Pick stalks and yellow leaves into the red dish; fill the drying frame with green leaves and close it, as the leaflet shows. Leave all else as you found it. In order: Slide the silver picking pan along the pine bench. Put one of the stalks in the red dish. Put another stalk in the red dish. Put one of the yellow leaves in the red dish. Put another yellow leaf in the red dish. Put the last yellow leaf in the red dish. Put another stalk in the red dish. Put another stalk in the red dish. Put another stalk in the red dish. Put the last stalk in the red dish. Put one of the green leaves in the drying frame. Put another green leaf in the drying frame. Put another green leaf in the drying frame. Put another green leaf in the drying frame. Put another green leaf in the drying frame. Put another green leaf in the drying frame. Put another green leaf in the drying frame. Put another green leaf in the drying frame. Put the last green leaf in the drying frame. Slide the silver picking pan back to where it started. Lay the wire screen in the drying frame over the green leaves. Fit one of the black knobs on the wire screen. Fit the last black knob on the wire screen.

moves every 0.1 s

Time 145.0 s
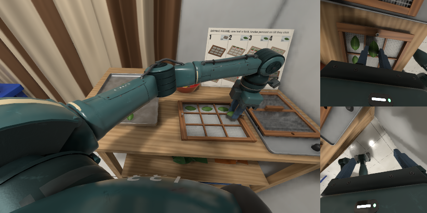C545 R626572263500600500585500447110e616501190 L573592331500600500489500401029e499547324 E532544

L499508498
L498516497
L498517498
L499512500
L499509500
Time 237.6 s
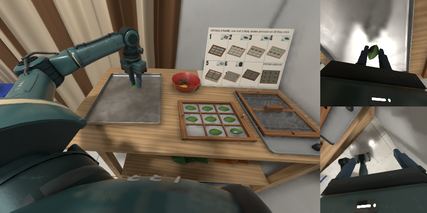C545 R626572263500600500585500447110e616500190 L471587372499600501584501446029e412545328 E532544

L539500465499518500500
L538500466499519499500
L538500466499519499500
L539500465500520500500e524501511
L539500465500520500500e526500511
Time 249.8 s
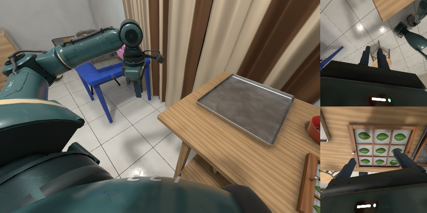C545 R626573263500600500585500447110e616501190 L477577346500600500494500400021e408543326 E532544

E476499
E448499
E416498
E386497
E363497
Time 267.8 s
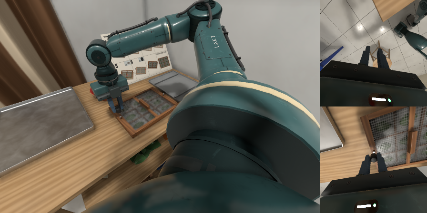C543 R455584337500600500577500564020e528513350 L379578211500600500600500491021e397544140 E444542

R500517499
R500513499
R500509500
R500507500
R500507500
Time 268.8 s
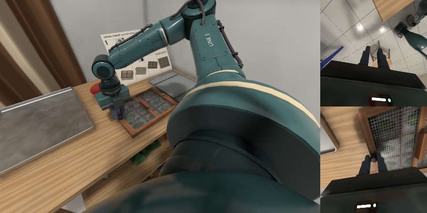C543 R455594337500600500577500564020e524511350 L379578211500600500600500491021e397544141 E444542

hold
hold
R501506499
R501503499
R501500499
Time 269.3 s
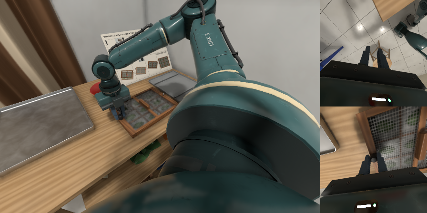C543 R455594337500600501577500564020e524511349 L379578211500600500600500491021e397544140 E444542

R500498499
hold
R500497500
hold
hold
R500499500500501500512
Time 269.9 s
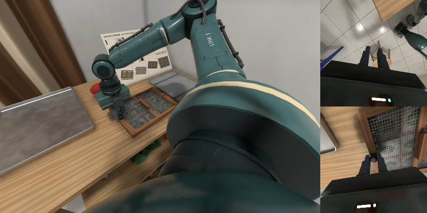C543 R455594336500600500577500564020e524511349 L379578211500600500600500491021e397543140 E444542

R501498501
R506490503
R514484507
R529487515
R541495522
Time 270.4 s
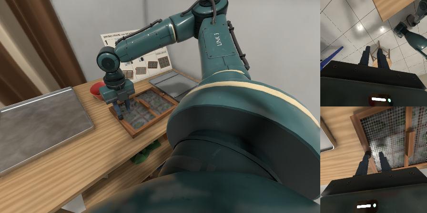C543 R459589339499600500578500563032e534512349 L379578211500600500600500491021e397544140 E444542

R548499526
R549501526500499499500e558540495
R549501525500499499503e552554492
R548501525
R548501527
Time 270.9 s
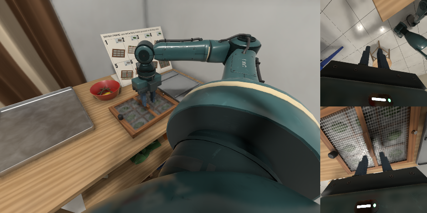C543 R488588354499600500577501564035e563536346 L379578211500600500600500491021e397544140 E444542

R549502527
R548502526e521554477
R550501526e520534477
R551501527e521515478
R551501527e522505479
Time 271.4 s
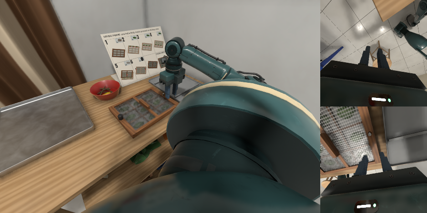C543 R514589368499600499577501564035e576560333 L379578211500600500600500491021e397544140 E444542

R550500527e519499482
R551500528
R550500527
R550501527
R549500527
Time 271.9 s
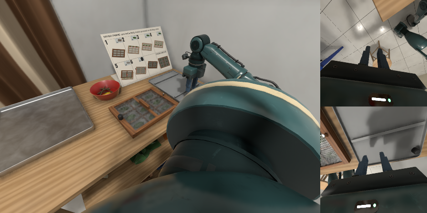C543 R541589382499600499577501564035e582563326 L379578211500600500600500491021e397543140 E444542

R550500527
R549500527e503493499
R547500526e502490502
R541500522e500490504
R532500517
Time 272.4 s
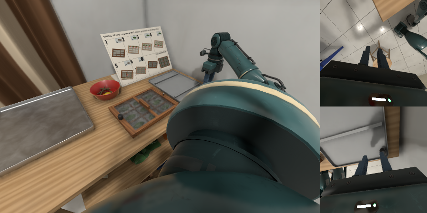C543 R565590395499600499577501564035e583560326 L379578211500600500600500491021e397543140 E444542

R518499510
R506499505
hold
hold
R501509500
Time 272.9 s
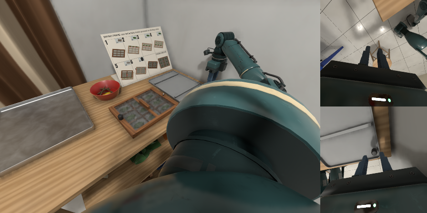C543 R570590397500600499577500564035e583559327 L379578211500600500600500491021e397544140 E444542

R502518500
R502519500
R500515500
R500511500
R500508500
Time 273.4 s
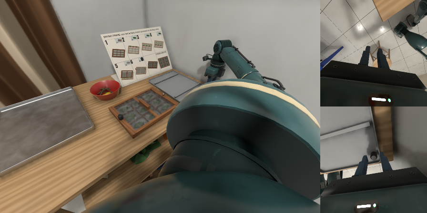C543 R570598397500600500577500564035e583561326 L379578211500600500600500491021e397544140 E444542

hold
hold
R500500500501500500465
R500500500
R500500500500500500500
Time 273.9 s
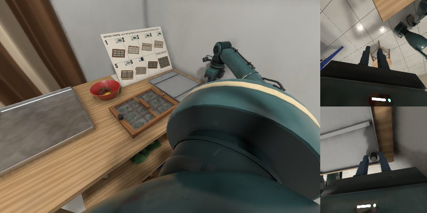C543 R570599397500600500577500564026e584562325 L379578211500600500600500491021e397544140 E444542

hold
hold
hold
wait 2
R499485500
R496471499
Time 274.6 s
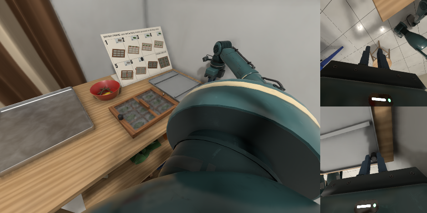C543 R570598397500600500577500564020e583561325 L379578211500600500600500491021e397544140 E444542

R483465495
R470467492
R459476489e496492508
R452487486
R449495485
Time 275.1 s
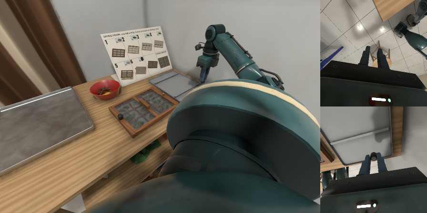C543 R553582393501600501577499564020e581557329 L379578211500600500600500491021e397543141 E444542

R447498485
R448500486
R448501485
R448501485
R448501486
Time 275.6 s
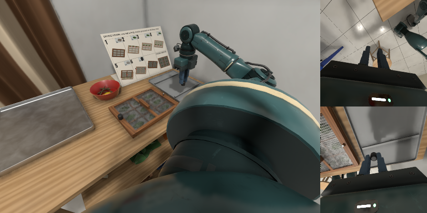C543 R525581385501600500577499564020e576553336 L379578211500600500600500491021e397543140 E444542

R450500487
R455500487
R463500489
R473501493
R485501497
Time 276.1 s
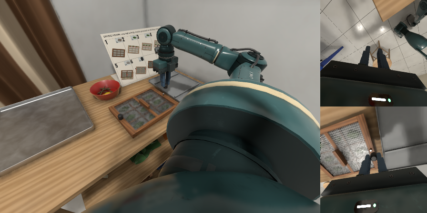C543 R503581379501600500577499564020e568542343 L379578211500600500600500491021e397543141 E444542

hold
hold
hold
R500500500
R500502499
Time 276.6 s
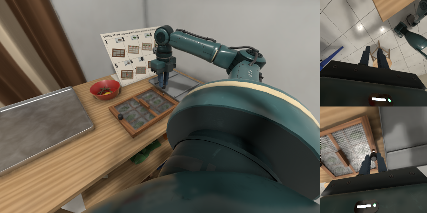C543 R502581378500600500577500564020e567542343 L379578211500600500600500491021e397543140 E444542

R500510499
R501518498
R501517498
R500512499
R500509500
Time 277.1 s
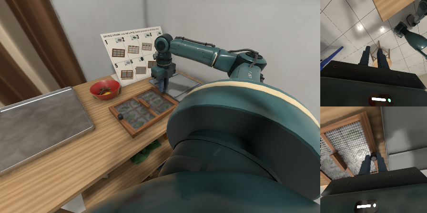C543 R502589378500600500577500564020e568543343 L379578211500600500600500491021e397543140 E444542

R500508500
R500507500
R500508500
R500508500
R500507500
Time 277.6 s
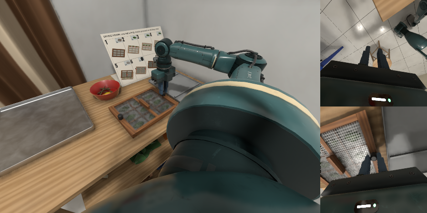C543 R502592378500600500577500564020e568544342 L379578211500600500600500491021e397543141 E444542

R500508499
R500510499
hold
R500510499
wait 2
R500506499
R500503499
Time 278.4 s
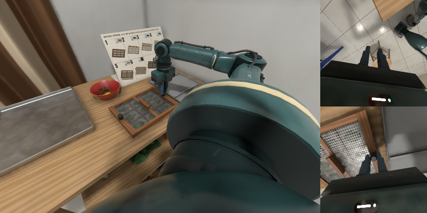C543 R502592378500600501577499564020e568544343 L379578211500600500600500491021e397544141 E444542

R500500499
R500498499
hold
hold
R500497500
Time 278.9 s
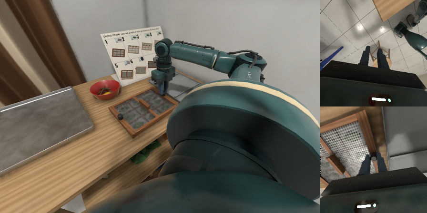C543 R502592378500600500577500564020e568544342 L379578211500600500600500491021e397543140 E444542

hold
R500498500500500500512
hold
hold
R500491500
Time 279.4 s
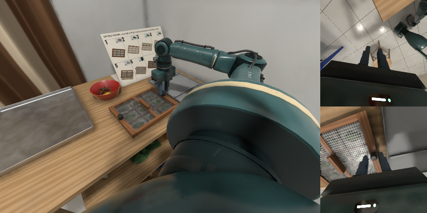C543 R502591378501600500577500564032e568544342 L379578211500600500600500491021e397543140 E444542

R500478500
R500465497
R502458491500500500528
R505464481
R507476472
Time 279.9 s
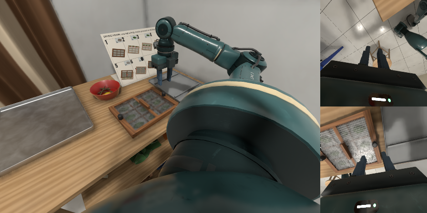C543 R503574374500600500577500564045e568543343 L379578211500600500600500491021e397543141 E444542

R507488471
R506496475
R503500485
hold
hold
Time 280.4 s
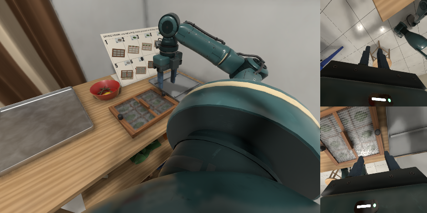C543 R506571363500600500577500564060e571547341 L379578211500600500600500491021e397543140 E444542

hold
hold
hold
hold
hold
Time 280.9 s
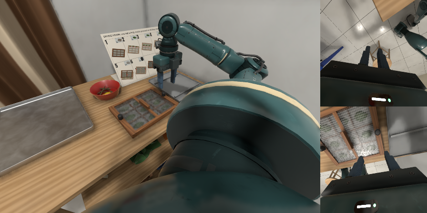C543 R506571363500600500577500564060e571547341 L379578211500600500600500491021e397543140 E444542

hold
hold
hold
hold
hold
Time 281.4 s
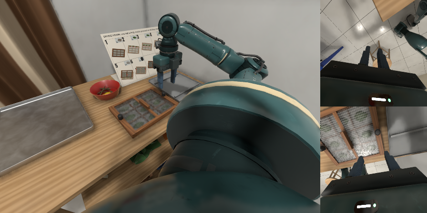C543 R506571363500600500577500564060e571547341 L379578211500600500600500491021e397543140 E444542

done
